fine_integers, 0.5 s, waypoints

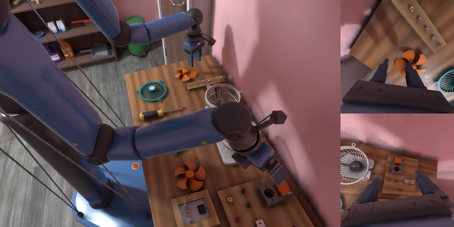R 559 -300 206, 46 -5 -89, 42 -87 27, 94. L 495 350 61, 0 0 -100, -76 -65 0, 47. Base. Camera 335 -557 768, 1 64 -76, 99 -11 -8
55926,-30005,20614,28034,7309,6663,9400,49517,34984,6088,28518,-13168,39,4658,0,0,0

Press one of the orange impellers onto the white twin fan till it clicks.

55908,-30009,20619,28033,7309,6667,9400,48546,34754,3011,28515,-13168,38,4658,10,-7,-1
